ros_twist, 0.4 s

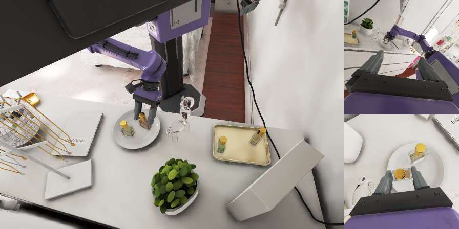R 519 -466 85, 29 -49 -82, -86 -51 0, 52. L 348 107 291, 10 -99 -7, -93 -11 35, 94. Camera 918 -541 619, -53 27 -80, 53 85 -7

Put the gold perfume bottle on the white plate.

right_twist: {linear: {x: 0.000, y: -0.001, z: -0.031}, angular: {x: 0.00, y: 0.00, z: 0.00}}
right_gripper: {position: 0.044}
left_twist: {linear: {x: 0.000, y: 0.000, z: 0.000}, angular: {x: 0.00, y: 0.00, z: 0.00}}
left_gripper: {position: 0.094}
